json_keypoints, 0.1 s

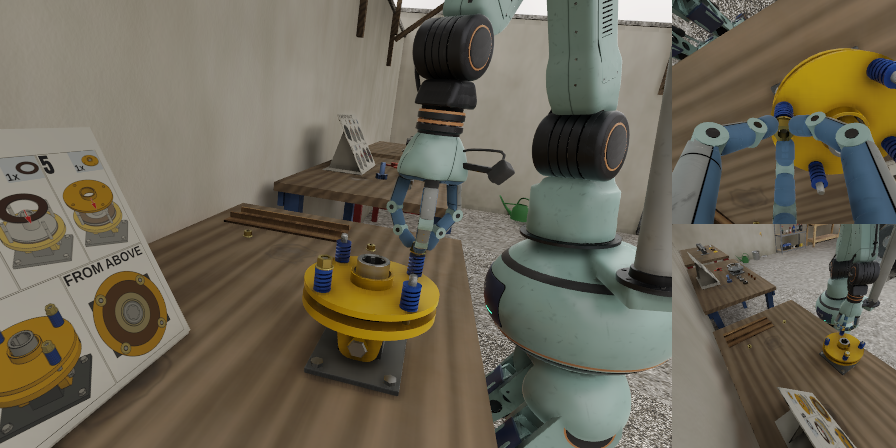R 224 261 976, 0 -1 -100, 83 55 -1, 12, tips 0 -14 145, 12 7 144, -12 8 144. Base. Camera 230 812 1145, 20 -94 -28, -97 -24 11
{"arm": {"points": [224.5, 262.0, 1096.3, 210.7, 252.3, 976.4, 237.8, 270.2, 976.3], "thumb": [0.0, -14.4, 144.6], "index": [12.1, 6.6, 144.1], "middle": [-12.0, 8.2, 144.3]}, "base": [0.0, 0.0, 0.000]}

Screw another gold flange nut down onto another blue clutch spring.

{"arm": {"points": [224.8, 261.7, 1096.4, 214.1, 260.3, 976.5, 234.0, 262.0, 976.3], "thumb": [0.0, -7.7, 141.6], "index": [3.0, 3.6, 139.3], "middle": [-4.2, 0.6, 139.2]}, "base": [-0.1, 0.0, 0.000]}
